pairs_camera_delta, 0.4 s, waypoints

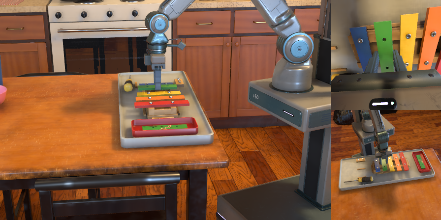R -29 -90 1761, 0 94 35, 11 35 -93, 31. Camera 630, -1 -93 -36

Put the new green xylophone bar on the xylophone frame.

position x=+1 y=+5 z=+3 grip=-31
